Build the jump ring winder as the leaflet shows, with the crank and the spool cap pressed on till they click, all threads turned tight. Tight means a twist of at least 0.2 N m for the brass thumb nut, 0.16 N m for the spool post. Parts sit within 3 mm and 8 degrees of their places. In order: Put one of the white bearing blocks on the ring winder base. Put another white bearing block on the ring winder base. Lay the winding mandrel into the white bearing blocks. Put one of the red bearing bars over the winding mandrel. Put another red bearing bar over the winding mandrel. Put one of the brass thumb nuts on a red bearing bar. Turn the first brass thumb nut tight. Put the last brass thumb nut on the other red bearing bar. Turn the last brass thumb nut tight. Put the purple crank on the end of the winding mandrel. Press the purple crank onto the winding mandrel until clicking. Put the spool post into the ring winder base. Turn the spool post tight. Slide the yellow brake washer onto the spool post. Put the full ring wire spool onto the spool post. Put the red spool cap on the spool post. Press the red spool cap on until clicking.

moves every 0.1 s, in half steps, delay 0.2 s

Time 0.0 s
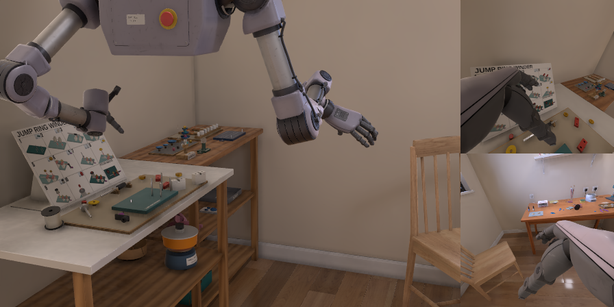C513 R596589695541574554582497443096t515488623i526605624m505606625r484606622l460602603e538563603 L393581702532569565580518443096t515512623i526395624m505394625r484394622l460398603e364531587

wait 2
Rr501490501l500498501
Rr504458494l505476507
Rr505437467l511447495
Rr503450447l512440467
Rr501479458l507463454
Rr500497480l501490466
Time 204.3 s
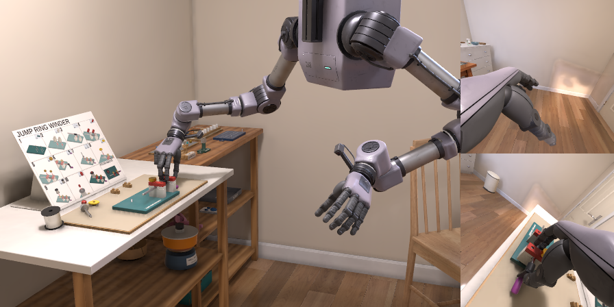C513 R439631726493598483465482408062t515508624i524586626m505585625r489540566l473538559e526570769 L550609558430569482492517598096t515512623i526395624m505394625r484394622l460398603e656559609

Rt500504500i500495500m500495500
Rt500504500i500495500m500495500
Rt500504500i500500499m500495500
Rt500499500i500501500m500495500
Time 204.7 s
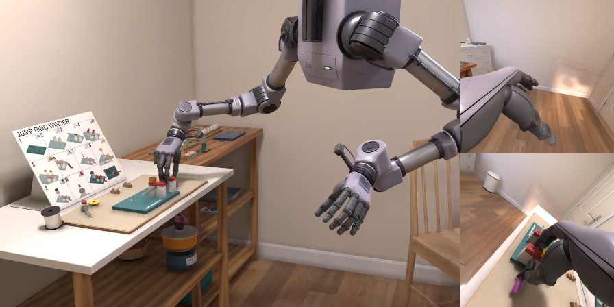C513 R439631726493598483465482408052t515513624i524580626m505580625r489540566l473538559e526570769 L549609558430569482492518598096t515512623i526395624m505394625r484394622l460398603e656559609

Rt500504500i500497500m500498500
Rt501520497i499489499m500491498r500500498l500500499
Rt503539489i498480496m500482494r500500497l500500497
Rt506553477i498471492m500473489r500500497
Rm500473490r500500497l500500498
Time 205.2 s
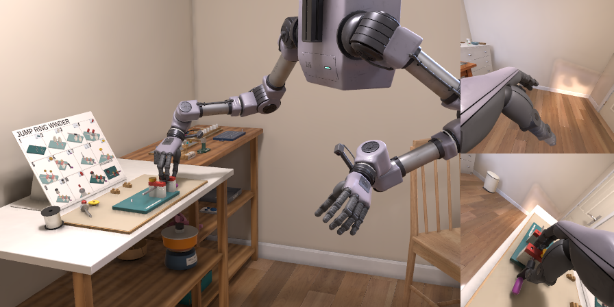C513 R439631726493598483465482408048t515516624i523579625m505579625r489540565l473538559e526570769 L549609558430569482492518598096t515512623i526395624m505394625r484394622l460398603e656559609

Rt506550477i497469491m500470489r500500497l500500498
Ri497468491r500500497l500500498
Rr500500497l500500498
R501502498r500501497l500501498
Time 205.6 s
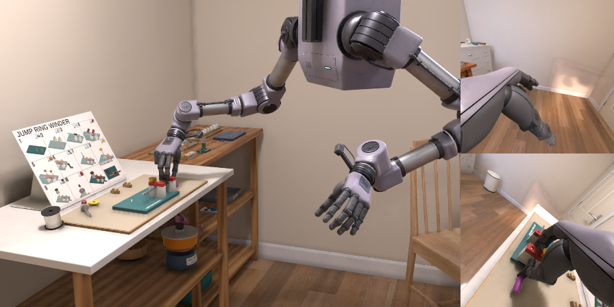C513 R439631726494598484464482408044t515520624i523578625m505578625r489540561l473538556e526570769 L549609558430569482492518598096t515512623i526395624m505394625r484394622l460398603e656559609

Rt506550476l500501498
Ri497469491m500471489r500501498l500501498
Rt506551476r500501498l500501498
Rr500501499
Rr500501499l500501499
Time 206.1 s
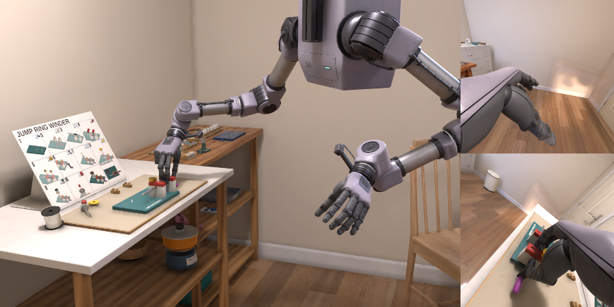C513 R439631726494599484464483408044t515519624i523577625m505577625r488542556l472539552e526570769 L549609558430569482492517598096t515512623i526395624m505394625r484394622l460398603e656559609

hold
Rr500501500
hold
Rt507551476
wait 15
Rt508551476
hold
hold
hold
hold
hold
hold
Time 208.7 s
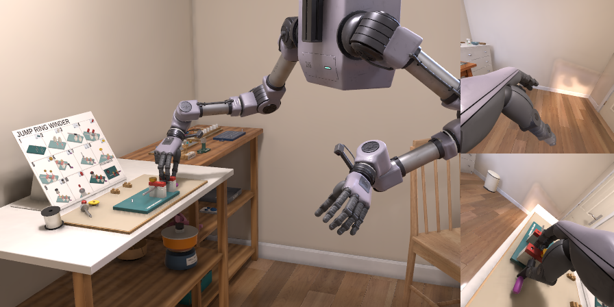C513 R439631726494599484465483408044t515519624i523577625m505577625r488543556l472540551e526570769 L549609558430569482492517598096t515512623i526395624m505394625r484394622l460398603e656559609

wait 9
Rt505540485i498477494m500478492
Rt501515497i499492499m500492498
Rt500499500i500501500m500500501
Rm500501500
Ri500501500
Rt500501500m500502500
Rt500499499i500502500m500504500
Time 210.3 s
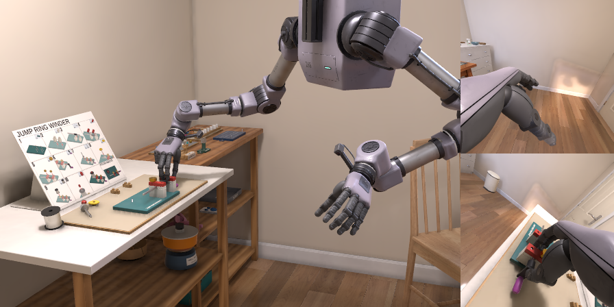C513 R439631726494598483465482408048t515516624i523579625m505578625r488543556l472540551e526570769 L549609558430569482492517598096t515512623i526395624m505394625r484394622l460398603e656559609

Rt500494499i501507500m500507500r500499503l500499502
Rt500489500i501511500m500511500r500498506l500498505
Rt500489501i501511500m500515500r500497507l501498506
Rm500512500r500498506l500499505
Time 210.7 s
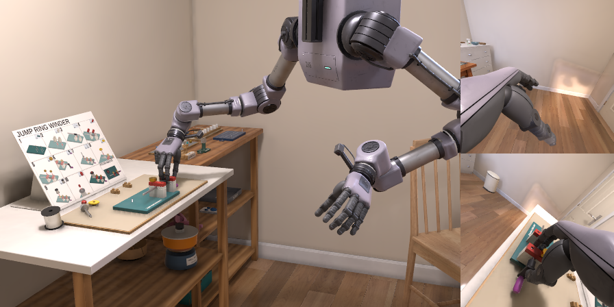C513 R439631726493598483465482408053t515514624i524582625m505582625r488543557l472540551e527570769 L550609558430569482492517598096t515512623i526395624m505394625r484394622l460398603e656559609

Rt500498500i500502500m500503500r500499504l500500503
Ri500499500m500497500l500500502
Ri500498500m500495500
Ri500497500m500495500r500500501
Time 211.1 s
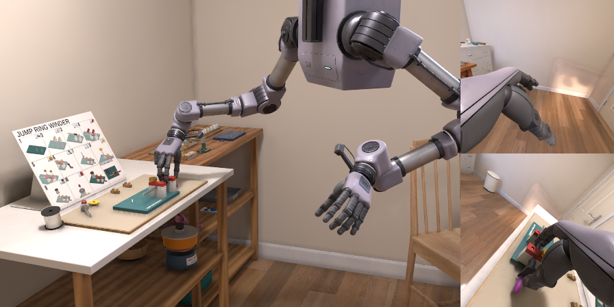C513 R439631726494598483465482408076t515503624i525593625m505596625r489540565l473538558e526570769 L550608558430569482492518598096t515512623i526395624m505394625r484394622l460398603e656559609

R500496500
R499490502
R501470503
R502446504
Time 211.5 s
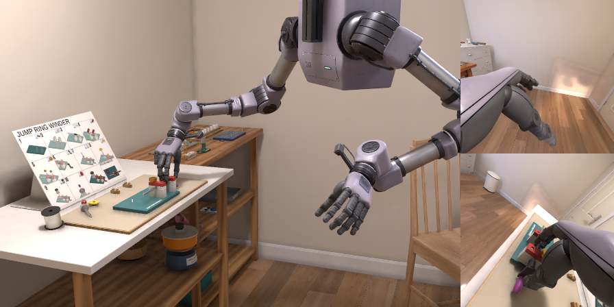C513 R439631726494598483465482408071t515504624i524590625m505590625r489540566l473538559e526570769 L550608558430569482492518598096t515512623i526395624m505394625r484394622l460398603e656559609

R501428506
R501428503
R500454500
R501482498
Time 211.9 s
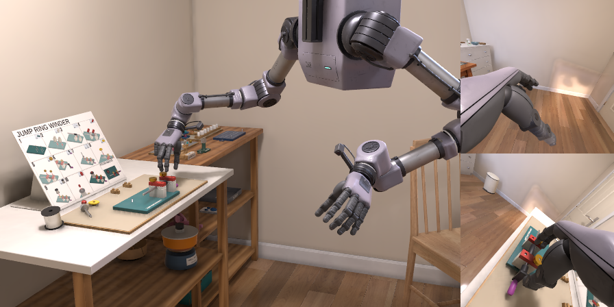C513 R440621727493598483465482408071t515504624i524590625m505590625r489540566l473538559e526563775 L550608558430569482492517598096t515512623i526395624m505394625r484394622l460398603e657559609

hold
hold
hold
hold
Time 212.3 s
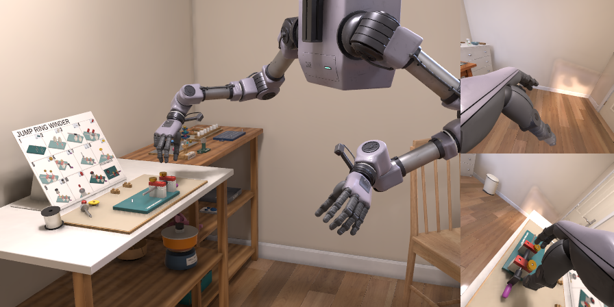C513 R440615727494598483465482408071t515504624i524590625m505590625r489540566l473538559e526559779 L550609558430569482492518598096t515512623i526395624m505394625r484394622l460398603e657559609

R499500502
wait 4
Rt500499500i500502500m500494499
Rt500494501i501507501m500474490
Rt500488500i501512500m500461472
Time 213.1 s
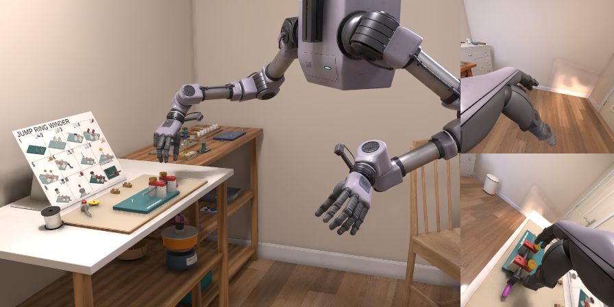C513 R440615727494598483465482408071t515504624i524590625m505589625r489540566l473538559e526559779 L550609558430569482492518598096t515512623i526395624m505394625r484394622l460398603e656559609

Rt500486499i501512499m500464458
Rm500481466
hold
Rm500498493
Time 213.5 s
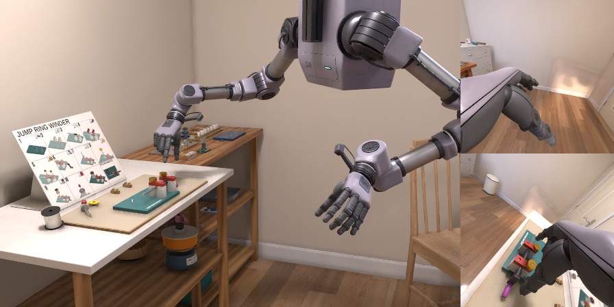C513 R440615727494598483465482408070t515490624i526604625m505546589r489540566l473538559e526559779 L550609558430569482492518598096t515512623i526395624m505394625r484394622l460398603e656559609

Rm500499494
Rm500500495 B501500500
B508504500
B520511500
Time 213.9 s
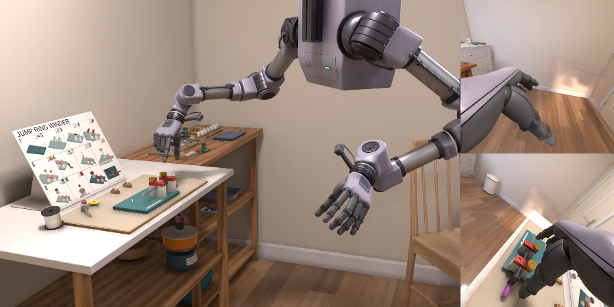C513 R440615727494598483465482408071t515488623i526605625m505543576r489540566l473538559e526559779 L550609558430569482492518598096t515512623i526395624m505394625r484394622l460398603e656559609

B534519500
B545526501
B550528501
B549528501
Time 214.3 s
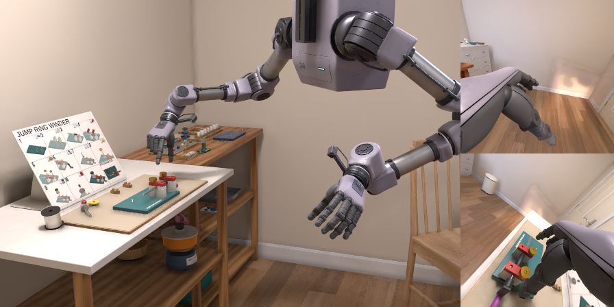C513 R432615719494598483465482408071t515488623i526605625m505544574r489540566l473538559e520559773 L542609550430569482492518598096t515512623i526395624m505394625r484394622l460398603e651559604

B543524500
B532518500
B518510500
hold
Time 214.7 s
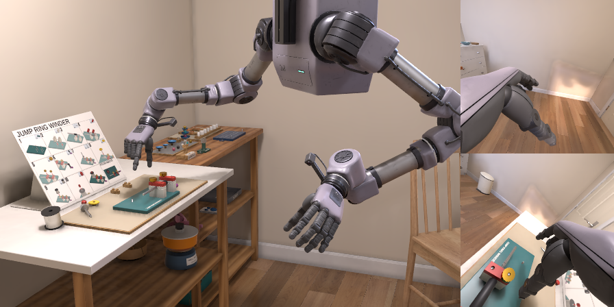C513 R417615702493598483465482408071t515488623i526605625m505544574r489540566l473538559e505559756 L527608533430569482492518598096t515512623i526395624m505394625r484394622l460398603e636559587

hold
hold
hold
hold
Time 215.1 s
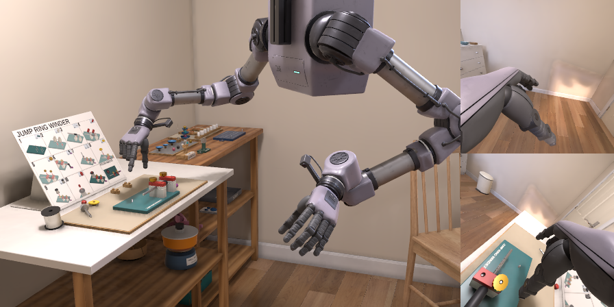C513 R415615700494598483465482408071t515488623i526605625m505544574r489540566l473538559e501559752 L526609531430569482492517598096t515512623i526395624m505394625r484394622l460398603e632559583

hold
R481506486508514510500t500506501i500499500
R459512467513530520500t500510501i499495501
R445518449516544531500t500512501i499492501
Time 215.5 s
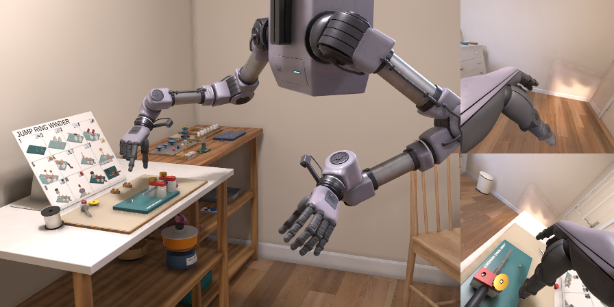C513 R415615700493598484464482408071t515488623i526605625m505544574r489540566l473538559e501559752 L526609531430569482492517598096t515512623i526395624m505394625r484394622l460398603e632559583

R437520446519550538500t500511500i499491500
R434522447523550538500t500510500i499490500
R436524448531548534500t500510500i499490500
R439528450541546528500t500511500i499490500
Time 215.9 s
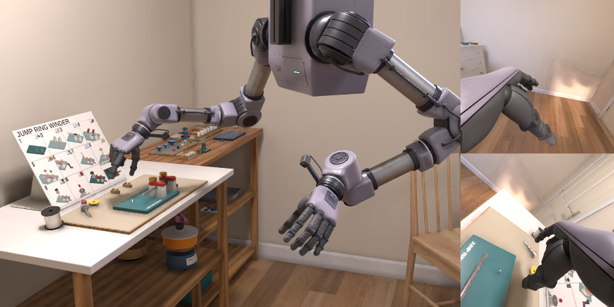C513 R403619691470595501442482421051t515503624i525594626m505544574r489540566l473538559e507576736 L526609531430569482492518598096t515512623i526395624m505394625r484394622l460398603e632559583

R447528453548544521500t500511500i499490500
R451530457549540519500t500510500i499490500
R456528461548534518500t500503500i499489500
R462530467547530520500i499495500
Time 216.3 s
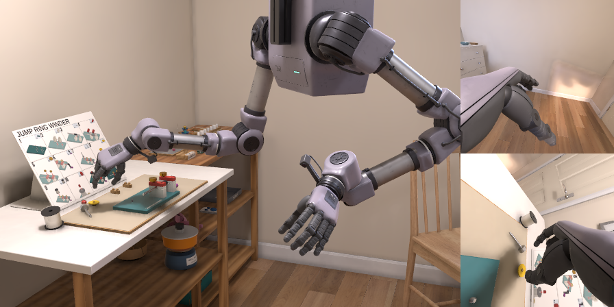C513 R390624683460584537422490438032t515516624i524581626m505544574r489540566l473538559e507592698 L526608531430569482492518598096t515512623i526395624m505394625r484394622l460398603e632559583

R462532467544526523500t500501500i499495500
R463534469540522523500t500502500i500498500
R464536478529514518500i500497500
R466536486t501511498i499488497m500500498r500500498l500500499
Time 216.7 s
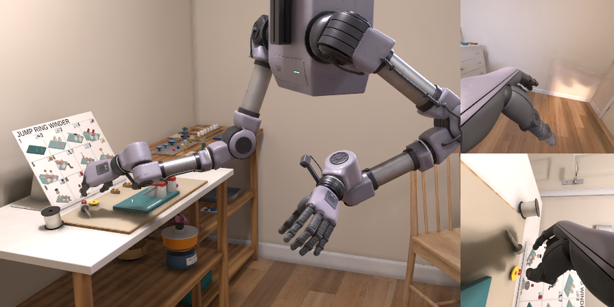C513 R382630678461561569411495454025t515519624i523573626m505544574r489540566l473538559e500590677 L526608531430569482492518598096t515512623i526395624m505394625r484394622l460398603e632559583

R479526496t500501500i500500499m500500501r500501500l500500501
R490514501500500500500i500503500m500500501r500500501l500500501
Rr500500501
hold
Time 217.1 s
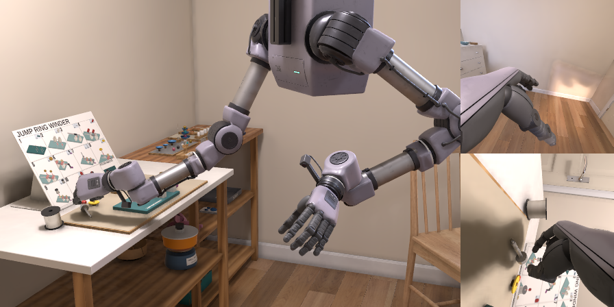C513 R377636676461552576410494458017t515524624i522568624m505543574r489540565l473538559e490586674 L525609531430569482492517598096t515512623i526395624m505394625r484394622l460398603e632559583

hold
R497510505
R494524510499500502500
R492532516
R492530516
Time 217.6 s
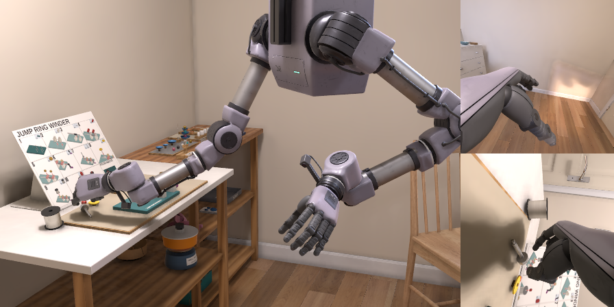C513 R377637676461552576410494458022t515521624i523571625m505544574r489540566l473538560e489585674 L526609531430569482492518598096t515512623i526395624m505394625r484394622l460398603e632559583

R494520510
hold
hold
hold
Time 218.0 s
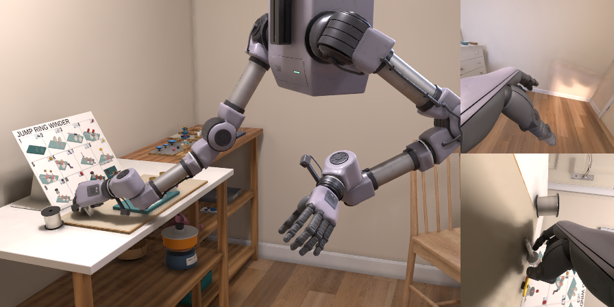C513 R375642679461552576409493458022t515521624i523571625m505544574r489540566l473538560e485583676 L526609531430569482492517598096t515512623i526395624m505394625r484394622l460398603e632559583

Rt500503500i500499500
Rt500506500i500497500
hold
Rt500505500i500497500
Rt500504500i500497500
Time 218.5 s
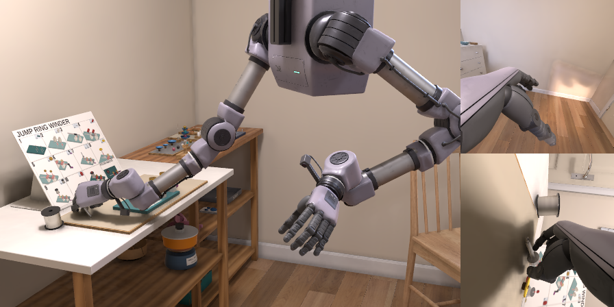C513 R375643679461552576410493458019t515523624i523570625m505544574r489540566l473538560e484583676 L526609531430569482492518598096t515512623i526395624m505394625r484394622l460398603e632559583

Rt500504500i500497500
Rt500504500i500497500
Rt500504500i500497500
Rt501504499
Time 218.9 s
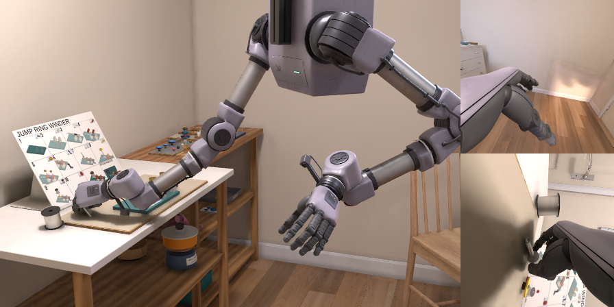C513 R375643679461552576410493458011t515529624i522566625m505544574r489540566l473538560e484583676 L526609531430569482492518598096t515512623i526395624m505394625r484394622l460398603e632559583

Rt501511497i499490497m500500497r500500498l500500498
Rt502518494i499483494r500500497
Rt502518494i498482493m500500497r500500497l500500497
R499492502496500500500t503518494i498481493m500500497r500500497
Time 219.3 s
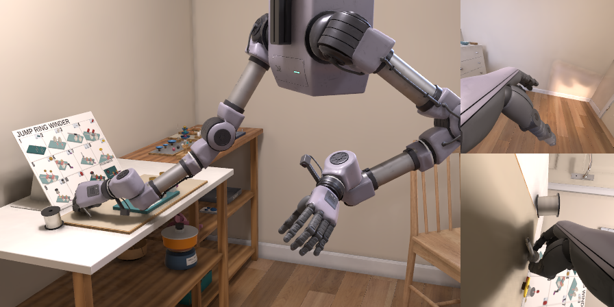C513 R375643679461552576410493458009t515531624i522566625m505544574r489540566l473538559e484583676 L526609531430569482492518598096t515512623i526395624m505394625r484394622l460398603e632559583

R501470503484500499500m500500497r500500497l500500498
R509452508467498500500m500500497r500500497l500500498
R530452516446498499500t505518494m500500497r500500497l500500498
R548464528433498501500
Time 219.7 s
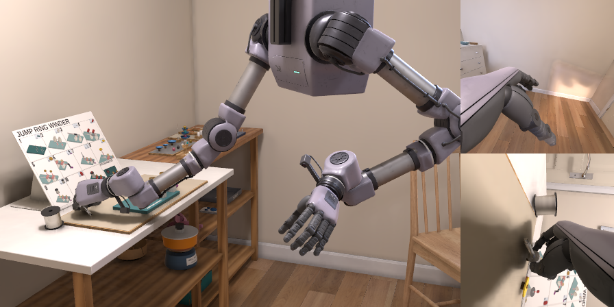C513 R375640679461556573409492458007t513532624i522564625m505544569r489540561l473538556e487585676 L526609531430569482492518598096t515512623i526395624m505394625r484394622l460398603e632559583

R560474533425496500500m500500497r500501497l500501498
R560478533423498499500
R558484532422498493500m500500497l500501498
R555490530426500486500m500501498r500501499l500501498
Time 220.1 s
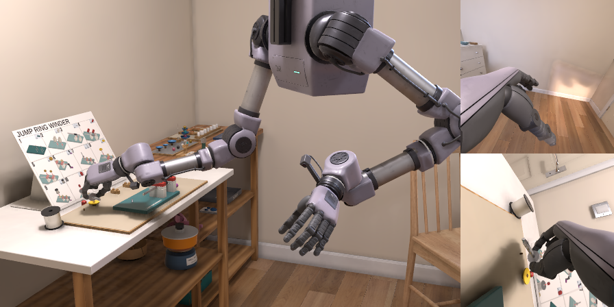C513 R383634683460582542410475464007t514532624i522564625m505544566r488540558l473538554e503592686 L526609531430569482492517598096t515512623i526395624m505394625r484394622l460398603e632559583

R547496530430504472500
R542500527434504458500
R538504526437504451500
R538510526440502448500
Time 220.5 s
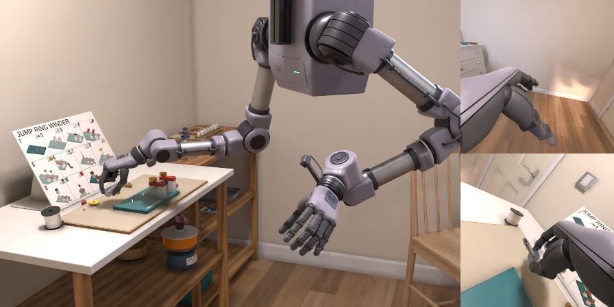C513 R395632688469595495407469480007t514532624i522564625m505545563r488542556l472539552e512591708 L526609531430569482492517598096t515512623i526395624m505394625r484394622l460398603e632559583

R538516526441502447500
R535518527445502449500
R532522525460502463500
R526524519478502479500
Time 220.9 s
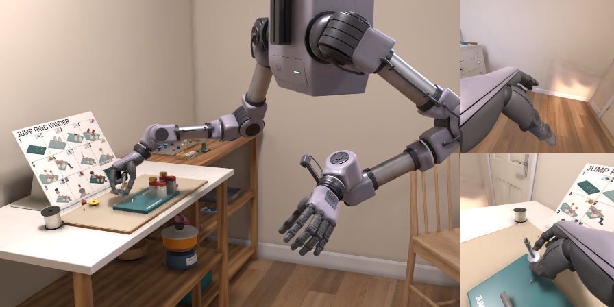C513 R405634691503589455401497489007t514532624i522564625m505545563r488542556l472540551e508582728 L526609531430569482492517598096t515512623i526395624m505394625r484394622l460398603e632559583

R516518508492502490500
R505508503
hold
hold
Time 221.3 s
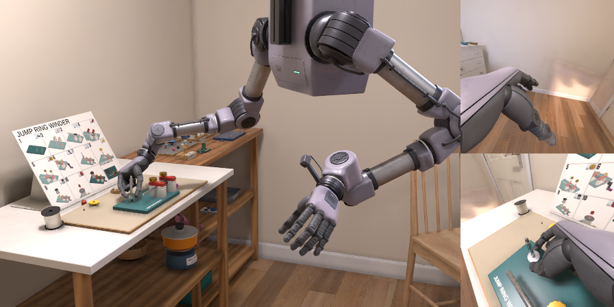C513 R411638694517577439401513489007t514532624i522564625m505545563r488542556l472540551e506577734 L526609531430569482492517598096t515512623i526395624m505394625r484394622l460398603e632559583

hold
R500502500499500494500
R499504502499500490500
R499508502t506518494r500501499l500501499
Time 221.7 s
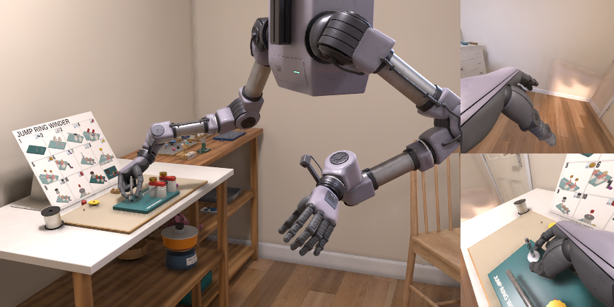C513 R411638694518577439402514489007t514532624i522564625m505545563r488542556l472540551e506577734 L526609531430569482492518598096t515512623i526395624m505394625r484394622l460398603e632559583

R500510500499500497500
R502512501
R500510500
R500506500
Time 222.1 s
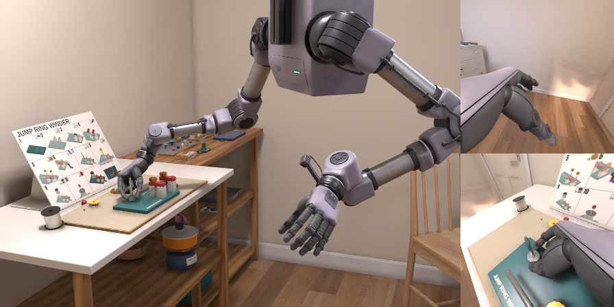C513 R411639694521575438402518489008t515532624i522564625m505545563r488543555l472540551e504578733 L526609531430569482492518598096t515512623i526395624m505394625r484394622l460398603e632559583

R498502499
hold
hold
R500502500t503514496i499487496
R500504500t501504499i500496499
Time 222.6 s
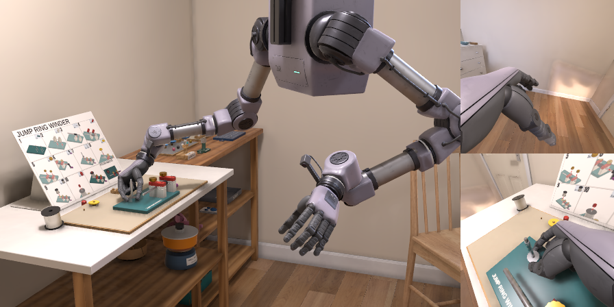C513 R411641694521576438402518489009t515530624i522564625m505545563r488543555l472540550e504578732 L526609531430569482492517598096t515512623i526395624m505394625r484394622l460398603e632559583

R500502500t500499500i500501500
hold
R500498500i500501500
R499492502t500499500i500501500
R495476508t500497500i500503500
R490460515t500492500i500506500m500499504r500499503l500499503
R487448520t500494500m500500506r500499505l500499504
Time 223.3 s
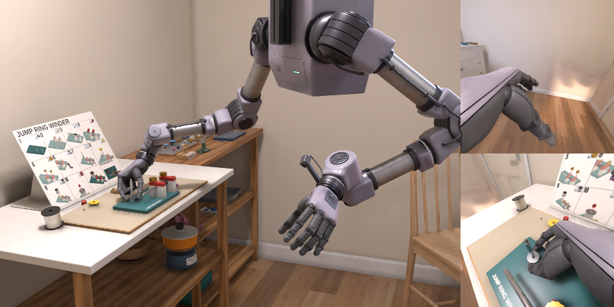C513 R411640694521575438402518489012t515528624i522566625m505545563r488543555l472540550e504578733 L526609531430569482492518598096t515512623i526395624m505394625r484394622l460398603e632559583

R489448517m500500506r500499506l500499504
R493464512i500500501m500500506r500499505l500499505
Rm500499505r500499505
Rr500499504l500499504
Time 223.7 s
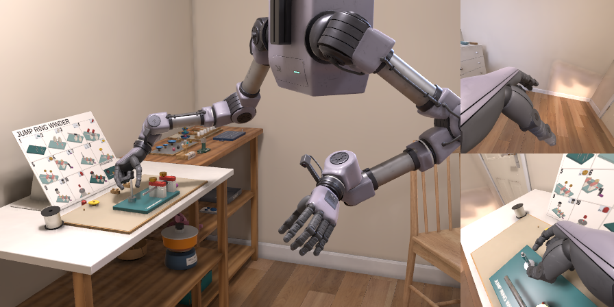C513 R409630698521576438402518489021t515522624i523572625m505544569r488542561l473539555e503573738 L526609531430569482492517598096t515512623i526395624m505394625r484394622l460398603e632559583

Rm500500502r500499503l500499502
hold
Rt500496501i500505501m500500505
Rt500486502i502517502m500504523
Rt500475500i503527500m500527543
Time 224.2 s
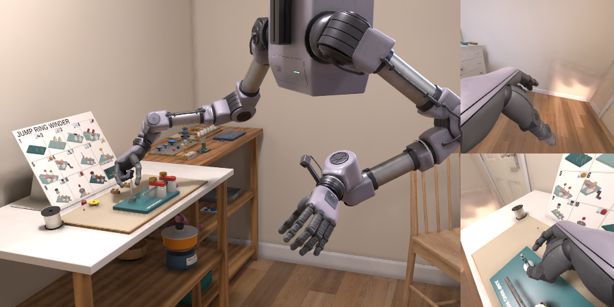C513 R408629698521576438402518489021t515522624i523571626m505544574r489540566l473538559e502572740 L526609531430569482492518598096t515512623i526395624m505394625r484394622l460398603e632559583

Rt500472498i503526498m500552544
Rt500480497i502518497m500555526
Rm500537507
Rm500516499
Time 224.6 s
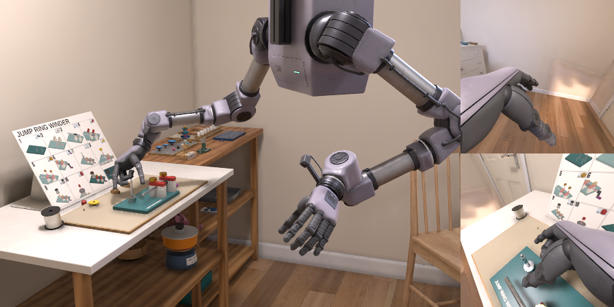C513 R408629698521576438402518489070t515498625i525598627m505568619r489540566l473538559e502572740 L526609531430569482492518598096t515512623i526395624m505394625r484394622l460398603e632559583

Rm500506499
R501500498503502499500t500501500i499494501m500499499
R502498497511508497500t500504501i499490501m500494500
R503496492522514495500t500507501i499488501m500491500
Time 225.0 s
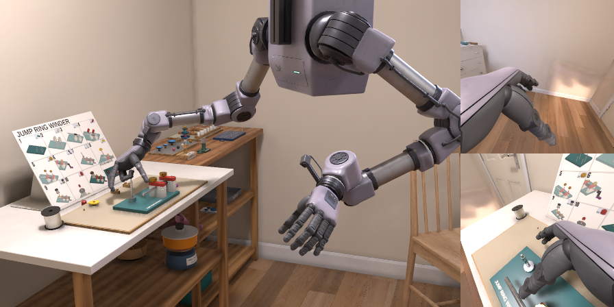C513 R408629698521576438402518489096t515488623i526606624m505606625r489540566l473538559e502572740 L526609531430569482492518598096t515512623i526395624m505394625r484394622l460398603e632559583

R504494490528518497500t500510501i499490500m500490500
R504494490530518498500t500511500i499490500m500489500
R504494490530518498500t500511500i499490500m500489500
R502494489530520498500t500510500i499489500m500489500
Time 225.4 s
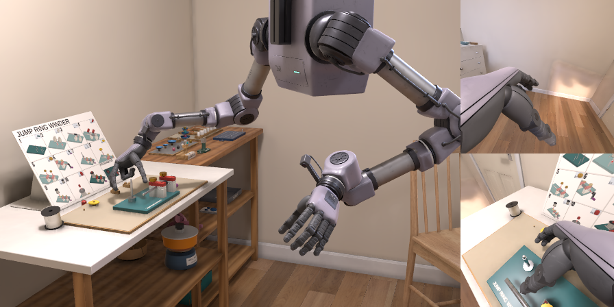C513 R409629697518583447402521500084t515496624i525592625m505597625r489540566l473538559e505575737 L526609531430569482492518598096t515512623i526395624m505394625r484394622l460398603e632559583

R502496489529520499500t500511500i499489500m500489500
R504498490529520499500t500511500i500495500m500489500
R504498490528520501500t500511500i500495500m500495500
R502496489529522502500t500503500m500495500
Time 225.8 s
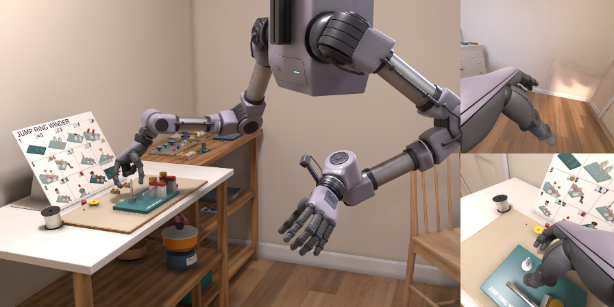C513 R409628696512592463404520518056t515509624i523579625m505582625r489540566l473538559e508582728 L526609531430569482492518598096t515512623i526395624m505394625r484394622l460398603e632559583

R505500489528522504500t500503500m500497500
R505502489528522504500t500501500m500499500
R504504490527522505500t501508499i500496500m500497499r500500499l500500499
R502504489526520504500t500502500i500499500m500499500r500500501l500500501
